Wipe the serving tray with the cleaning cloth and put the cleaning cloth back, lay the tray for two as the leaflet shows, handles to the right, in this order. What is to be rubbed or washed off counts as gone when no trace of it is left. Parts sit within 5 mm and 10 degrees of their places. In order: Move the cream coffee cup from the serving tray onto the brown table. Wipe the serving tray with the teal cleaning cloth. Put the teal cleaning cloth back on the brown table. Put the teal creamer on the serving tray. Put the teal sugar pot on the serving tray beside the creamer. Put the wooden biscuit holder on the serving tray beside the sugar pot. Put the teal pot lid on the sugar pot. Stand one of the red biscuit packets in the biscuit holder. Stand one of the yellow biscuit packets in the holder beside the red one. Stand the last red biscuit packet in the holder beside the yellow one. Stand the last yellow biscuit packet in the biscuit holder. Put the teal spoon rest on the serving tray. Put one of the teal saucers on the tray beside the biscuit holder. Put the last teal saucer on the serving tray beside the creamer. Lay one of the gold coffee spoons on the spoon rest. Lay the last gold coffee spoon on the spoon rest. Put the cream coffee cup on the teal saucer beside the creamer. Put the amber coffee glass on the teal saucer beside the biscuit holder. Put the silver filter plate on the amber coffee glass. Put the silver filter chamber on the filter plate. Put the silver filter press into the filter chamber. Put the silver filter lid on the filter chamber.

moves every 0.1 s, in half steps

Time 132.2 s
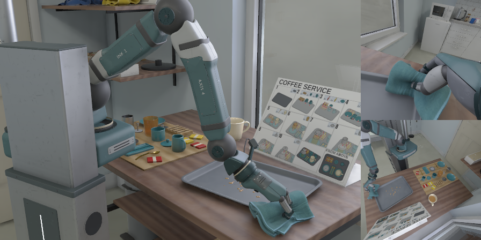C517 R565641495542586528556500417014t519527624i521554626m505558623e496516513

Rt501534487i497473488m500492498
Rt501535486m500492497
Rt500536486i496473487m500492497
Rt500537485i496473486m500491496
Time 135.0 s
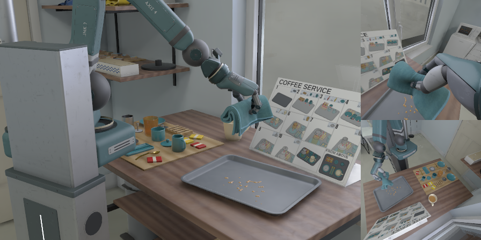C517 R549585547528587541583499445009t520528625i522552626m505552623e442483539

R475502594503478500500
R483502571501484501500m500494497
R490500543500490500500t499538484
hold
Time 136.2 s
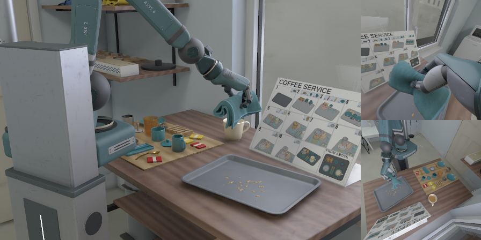C517 R545585562522587545590500456009t521528625i522552626m504552623e440483540

hold
hold
B496500494
B489500481
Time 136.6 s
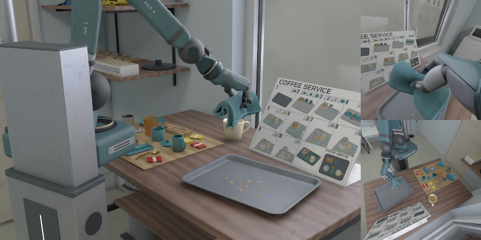C517 R545585562522587545590500456009t521528625i522552626m504552623e440483539

B479501465
R500498497 B469501450
R499498499501500499500 B462502440
R499500499 B457502432
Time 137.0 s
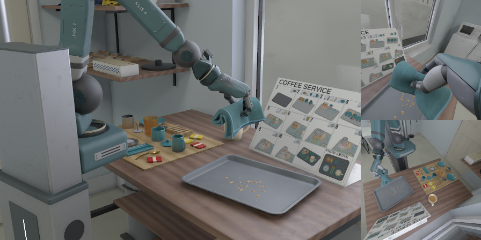C517 R541585535528587541583500444009t520528625i522552626m504552623e435483528

B455503427
R500500500 B455503427
B458503431
B462502439
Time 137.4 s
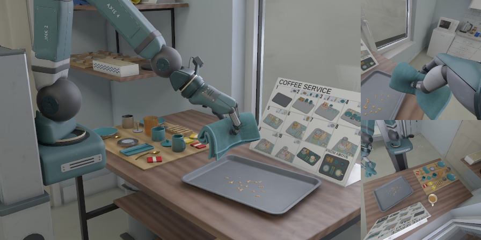C517 R529585496537586535569500428009t519529625i522552626m504553624e424483511

B469502451
R501500501 B478501465
B488501480
R501500501 B496500490
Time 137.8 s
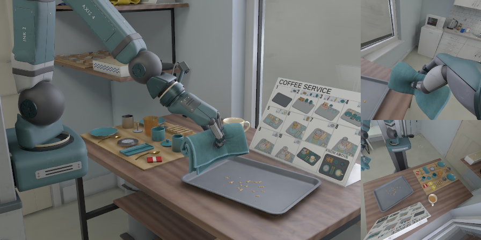C517 R519585477540586531561500421009t519529625i522552626m504553624e416483504

R501500501 B498500486
B496500473
B493501458
R497500497500500500500 B491501446
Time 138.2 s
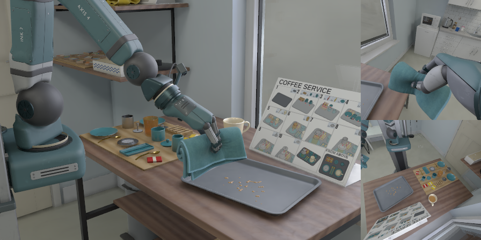C517 R516585468542586528555500417009t518529625i522552626m504553624e415483501

R499500499 B490501437
B488501430
B487501425
B487501423
